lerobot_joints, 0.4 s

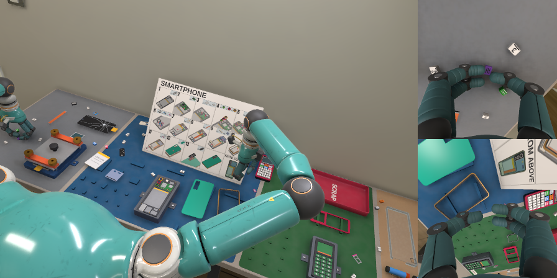R joints 129 83 -97 95 108 -84 54, 540 -313 110, 2 1 -100, 96 -28 1, 13, tips 0 -16 129, 12 15 131, -12 15 130. L joints 101 102 -94 78 108 -73 -79, 464 588 0, -2 1 -100, -26 97 1, 7, tips 0 12 129, 12 -12 131, -12 -12 131. Torso joints 375. Base. Camera -211 -378 881, 74 20 -65, 33 -94 9
{"right_j1.pos": 129.2, "right_j2.pos": 82.8, "right_j3.pos": -97.0, "right_j4.pos": 95.3, "right_j5.pos": 107.7, "right_j6.pos": -83.9, "right_j7.pos": 53.9, "right_grip.pos": 11, "right_thumb_x.pos": 0.0, "right_thumb_y.pos": -15.8, "right_thumb_z.pos": 129.4, "right_index_x.pos": 11.5, "right_index_y.pos": 14.6, "right_index_z.pos": 130.8, "right_middle_x.pos": -11.5, "right_middle_y.pos": 14.7, "right_middle_z.pos": 130.3, "left_j1.pos": 101.5, "left_j2.pos": 102.2, "left_j3.pos": -94.2, "left_j4.pos": 78.5, "left_j5.pos": 108.2, "left_j6.pos": -72.9, "left_j7.pos": -79.2, "left_grip.pos": 5, "left_thumb_x.pos": 0.0, "left_thumb_y.pos": 12.1, "left_thumb_z.pos": 129.3, "left_index_x.pos": 11.5, "left_index_y.pos": -11.6, "left_index_z.pos": 130.9, "left_middle_x.pos": -11.5, "left_middle_y.pos": -11.6, "left_middle_z.pos": 130.7, "t1.pos": 375.3, "forward.pos": 0.0, "left.pos": 0.0, "turn_left.pos": 0.0}

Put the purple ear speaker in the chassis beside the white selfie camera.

{"right_j1.pos": 129.2, "right_j2.pos": 82.8, "right_j3.pos": -97.0, "right_j4.pos": 95.3, "right_j5.pos": 107.7, "right_j6.pos": -83.9, "right_j7.pos": 53.9, "right_grip.pos": 11, "right_thumb_x.pos": 0.0, "right_thumb_y.pos": -15.8, "right_thumb_z.pos": 129.5, "right_index_x.pos": 11.5, "right_index_y.pos": 13.9, "right_index_z.pos": 130.7, "right_middle_x.pos": -11.5, "right_middle_y.pos": 14.2, "right_middle_z.pos": 130.2, "left_j1.pos": 101.6, "left_j2.pos": 102.2, "left_j3.pos": -94.0, "left_j4.pos": 78.5, "left_j5.pos": 108.1, "left_j6.pos": -73.2, "left_j7.pos": -79.1, "left_grip.pos": 2, "left_thumb_x.pos": 0.0, "left_thumb_y.pos": 11.4, "left_thumb_z.pos": 129.1, "left_index_x.pos": 11.5, "left_index_y.pos": -8.7, "left_index_z.pos": 130.8, "left_middle_x.pos": -11.5, "left_middle_y.pos": -6.8, "left_middle_z.pos": 130.5, "t1.pos": 375.4, "forward.pos": -0.1, "left.pos": -0.2, "turn_left.pos": 0.0}
